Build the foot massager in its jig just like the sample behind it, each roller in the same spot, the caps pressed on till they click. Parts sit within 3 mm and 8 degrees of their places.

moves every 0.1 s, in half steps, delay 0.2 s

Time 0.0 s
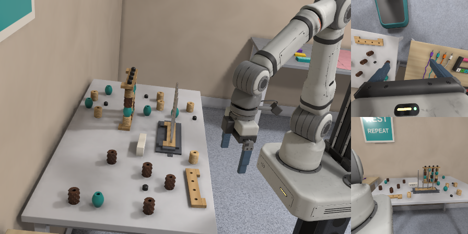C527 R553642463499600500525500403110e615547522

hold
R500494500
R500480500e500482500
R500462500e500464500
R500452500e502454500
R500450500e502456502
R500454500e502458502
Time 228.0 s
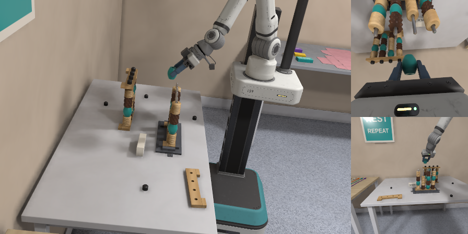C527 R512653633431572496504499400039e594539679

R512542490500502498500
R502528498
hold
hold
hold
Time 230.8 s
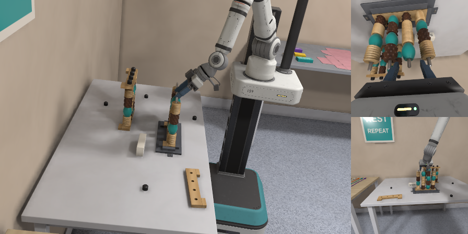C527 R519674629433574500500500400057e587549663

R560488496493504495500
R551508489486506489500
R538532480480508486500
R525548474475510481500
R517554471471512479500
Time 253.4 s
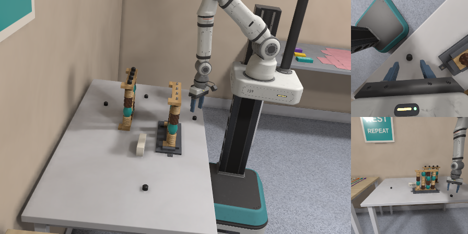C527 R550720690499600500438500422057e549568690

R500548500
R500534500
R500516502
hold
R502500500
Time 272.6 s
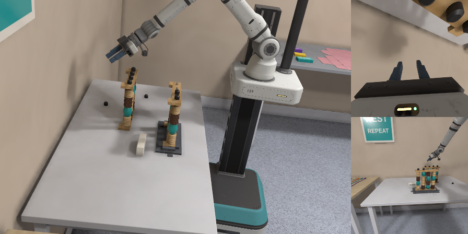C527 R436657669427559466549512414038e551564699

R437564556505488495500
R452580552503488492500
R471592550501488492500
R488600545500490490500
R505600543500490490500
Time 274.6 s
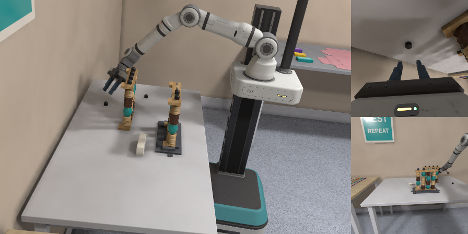C527 R433715704454574451573500432038e528608722

R495558493
R495562493
R497554495
R497538495
R498520498
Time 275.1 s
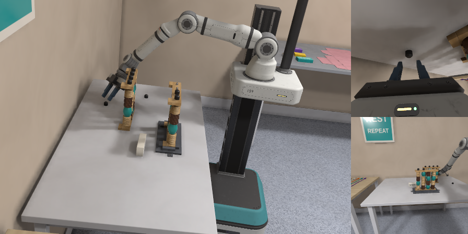C527 R432725702454574451573500432038e526618722

hold
hold
hold
R500498500500500500462
hold
hold
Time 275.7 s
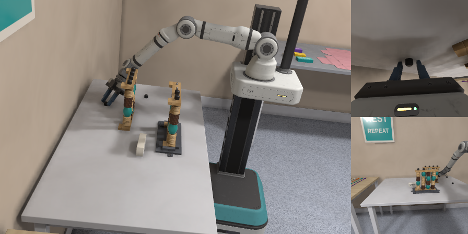C527 R432730702454574451573500432038e526623722

hold
hold
hold
R500490500
R500474500
R500448502
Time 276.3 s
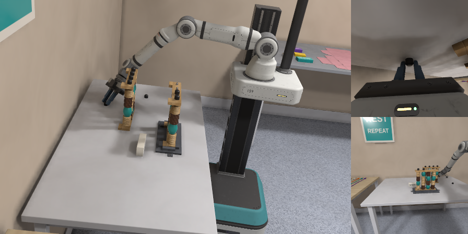C527 R432730702454574451573500432022e526623722

R502422502500500502500
R503402509500504502500
R503392515497508504500
R507390519495512505500
R511390518495514505500
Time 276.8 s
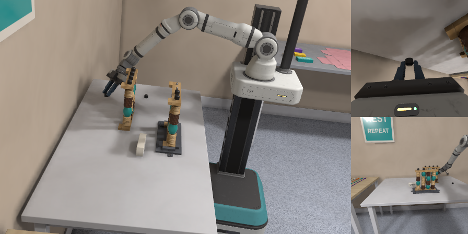C527 R432715703453574452572501431022e528609722

R517390509497516508500
R523392498497518508500
R529398485497520508500
R537404472499520508500
R546414459499520508500
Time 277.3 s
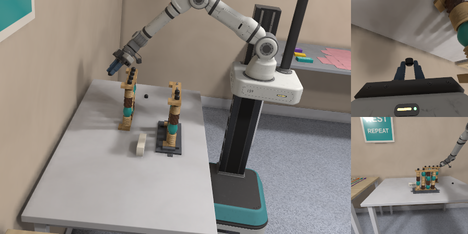C527 R435686706442569456562502421022e538583721

R554424449497520506500
R563438442497520504500
R570450437500520502500
R576462436498518500500
R578472439498518498500
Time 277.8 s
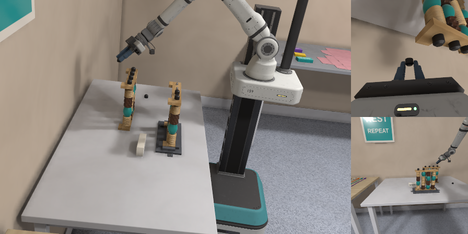C527 R448664695431564467546504411022e554560712

R575480442498516498500
R575484442499516496500
R575488442499514496500
R575492444497514495500
R574496446497514495500
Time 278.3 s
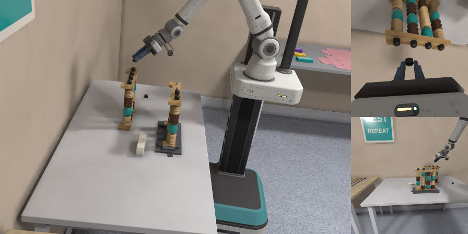C527 R468657679427565478531503405022e570547700

R576496446499514494500
R577496444499514494500
R579498445499514494500
R579500445499514494500
R581500443499516494500
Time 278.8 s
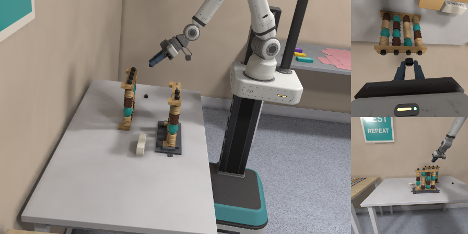C527 R486655665427567485521500402022e583541692

R583502442499516492500
R584508440500516490500
R572520448501514492500
R551536462501510494500
R530544479501508496500
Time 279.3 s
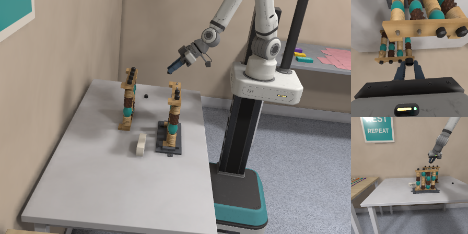C527 R510656648431572495506499400022e594538684

R512540490
R503526496
R500510500
hold
hold
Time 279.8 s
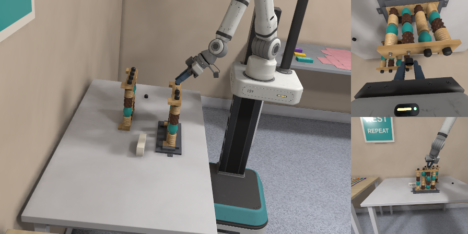C527 R518664642433574500500500400022e591542676

hold
R500506500
R500512500
R500518500
R500518500
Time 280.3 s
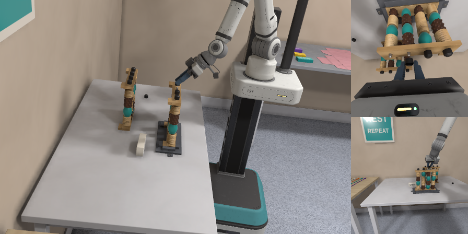C527 R518666643433574500500500400022e591542676

R500518500
R500516502
hold
hold
R498502500500500498500
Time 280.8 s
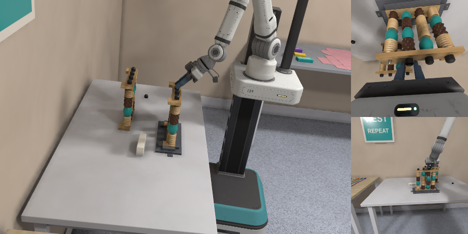C527 R518670642433574500500500400022e588544673

hold
hold
R500500500
hold
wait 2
R500500500500500500516
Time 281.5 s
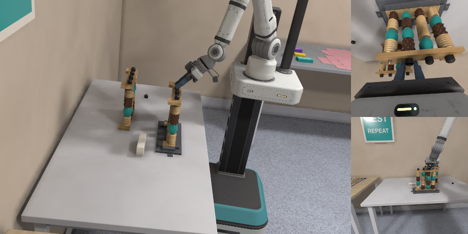C527 R518670642433574500500500400022e588544673

hold
hold
hold
hold
R498486500
R498470502
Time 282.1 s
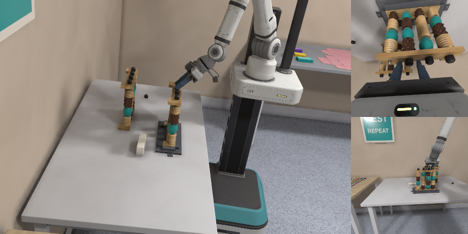C527 R518670642433574500500500400038e588544673

R497452506
R494442513498498498500
R478454531497498495500
R465478551497498493500
R451506569497498491500
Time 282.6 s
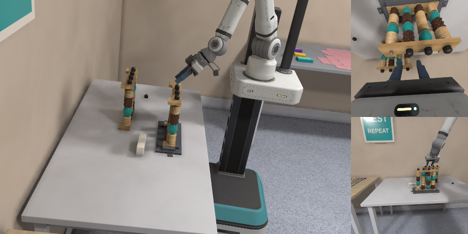C527 R517663643433574500500500400038e593540679

R446524578495496491500
R449536584496496489500
R452542587497498485500
R458548586499498484500
R465554585499498482500
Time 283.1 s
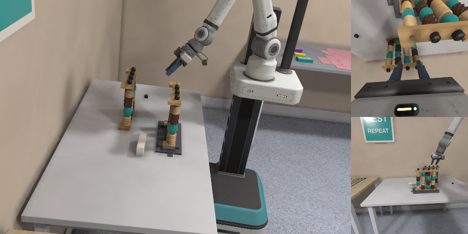C527 R506662659439579495503496400038e587539689

R471558584500498480500
R473560585500498480500
R475562585500498480500
R477562585498498479500
R479562586500498480500
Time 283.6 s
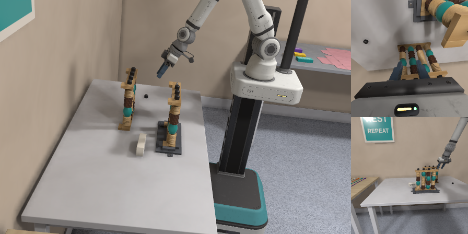C527 R497675682453588493504494400038e571546698

R481564584499498482500
R481564584501500482500
R481562586502500480500
R481562586503498480500
R481562586505498481500
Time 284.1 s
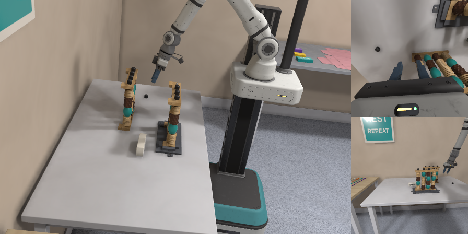C527 R490694707472595491505492400038e555558711

R481562584508500479500
R481558582510500479500
R483552572509500483500
R487542561506500487500
R490532547506500489500
